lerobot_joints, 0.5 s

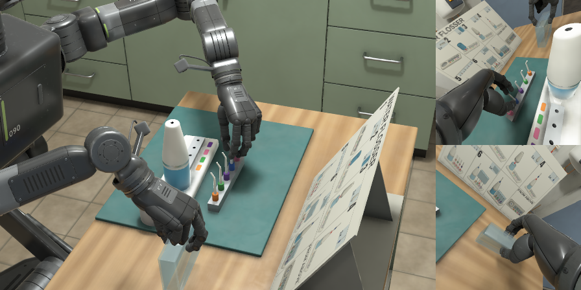R joints 114 44 -91 95 -104 69 -136, 603 -179 108, 0 0 -100, 98 19 0, 28, tips 15 23 124, 23 67 125, 6 67 125, -10 43 56, -22 42 51. L joints 112 51 -95 104 92 -49 25, 552 128 83, -2 -21 -98, -84 54 -10, 20, tips 15 -29 124, 24 -64 125, 6 -64 125, -10 -40 66, -21 -39 60. Torso joints 180. Base. Camera 1083 -901 954, -39 70 -60, 89 45 -4
{"right_j1.pos": 113.6, "right_j2.pos": 44.1, "right_j3.pos": -91.4, "right_j4.pos": 95.4, "right_j5.pos": -104.2, "right_j6.pos": 69.5, "right_j7.pos": -136.1, "right_grip.pos": 29, "right_thumb_x.pos": 15.0, "right_thumb_y.pos": 23.4, "right_thumb_z.pos": 124.2, "right_index_x.pos": 23.3, "right_index_y.pos": 66.7, "right_index_z.pos": 125.2, "right_middle_x.pos": 5.9, "right_middle_y.pos": 66.7, "right_middle_z.pos": 125.2, "right_ring_x.pos": -10.1, "right_ring_y.pos": 43.3, "right_ring_z.pos": 55.6, "right_little_x.pos": -22.1, "right_little_y.pos": 42.2, "right_little_z.pos": 50.6, "left_j1.pos": 111.6, "left_j2.pos": 51.0, "left_j3.pos": -95.0, "left_j4.pos": 103.8, "left_j5.pos": 91.5, "left_j6.pos": -49.1, "left_j7.pos": 25.4, "left_grip.pos": 21, "left_thumb_x.pos": 14.9, "left_thumb_y.pos": -29.3, "left_thumb_z.pos": 124.5, "left_index_x.pos": 23.8, "left_index_y.pos": -64.1, "left_index_z.pos": 125.5, "left_middle_x.pos": 6.3, "left_middle_y.pos": -64.2, "left_middle_z.pos": 125.2, "left_ring_x.pos": -9.9, "left_ring_y.pos": -40.5, "left_ring_z.pos": 66.2, "left_little_x.pos": -21.3, "left_little_y.pos": -39.1, "left_little_z.pos": 59.9, "t1.pos": 180.4, "forward.pos": 0.0, "left.pos": 0.0, "turn_left.pos": 0.0}

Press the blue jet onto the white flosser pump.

{"right_j1.pos": 113.7, "right_j2.pos": 44.1, "right_j3.pos": -91.4, "right_j4.pos": 95.4, "right_j5.pos": -104.2, "right_j6.pos": 69.5, "right_j7.pos": -136.1, "right_grip.pos": 14, "right_thumb_x.pos": 16.0, "right_thumb_y.pos": 38.3, "right_thumb_z.pos": 121.1, "right_index_x.pos": 22.4, "right_index_y.pos": 59.2, "right_index_z.pos": 123.4, "right_middle_x.pos": 6.3, "right_middle_y.pos": 59.3, "right_middle_z.pos": 122.4, "right_ring_x.pos": -10.4, "right_ring_y.pos": 42.7, "right_ring_z.pos": 55.6, "right_little_x.pos": -21.7, "right_little_y.pos": 42.2, "right_little_z.pos": 50.6, "left_j1.pos": 108.7, "left_j2.pos": 51.6, "left_j3.pos": -97.7, "left_j4.pos": 105.0, "left_j5.pos": 87.8, "left_j6.pos": -44.3, "left_j7.pos": 26.6, "left_grip.pos": 21, "left_thumb_x.pos": 14.9, "left_thumb_y.pos": -29.3, "left_thumb_z.pos": 124.5, "left_index_x.pos": 23.8, "left_index_y.pos": -64.3, "left_index_z.pos": 125.5, "left_middle_x.pos": 6.3, "left_middle_y.pos": -64.3, "left_middle_z.pos": 125.3, "left_ring_x.pos": -9.9, "left_ring_y.pos": -40.5, "left_ring_z.pos": 66.3, "left_little_x.pos": -20.6, "left_little_y.pos": -39.1, "left_little_z.pos": 59.2, "t1.pos": 180.4, "forward.pos": 0.1, "left.pos": 0.1, "turn_left.pos": 0.0}
